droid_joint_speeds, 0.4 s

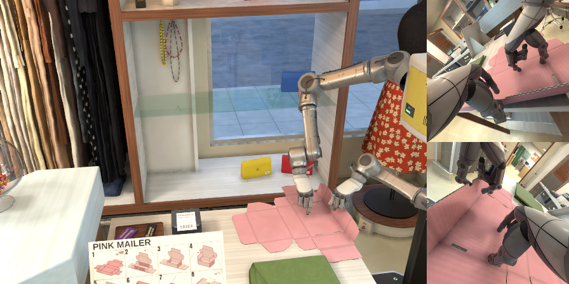R joints 57 47 -107 101 74 -12 -23, 481 -128 17, 0 3 -100, 3 100 3, 38, tips 12 12 134, 17 85 134, 7 47 81, -11 43 72. L joints -1 -1 -68 92 -47 -93 90, 369 -48 49, 13 6 -99, -90 -40 -14, 13, tips 16 -28 122, 19 -66 123, 7 -47 72, -11 -45 65. Torso joints 921. Base. Camera 1057 1336 1118, -11 -89 -45, -99 13 -3

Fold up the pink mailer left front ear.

[0.00, 0.00, 0.00, 0.00, -0.01, 0.00, 0.01, 0.62, -0.001, 0.002, 0.000, 0.000, 0.006, 0.001, 0.000, 0.000, 0.000, 0.000, 0.000, 0.000, -0.01, 0.04, 0.01, 0.35, 0.02, -0.13, -0.33, 0.64, -0.007, 0.032, 0.020, -0.004, -0.035, 0.008, 0.000, 0.001, 0.011, 0.000, 0.001, 0.008, -0.001, 0.000, 0.000, 0.000]
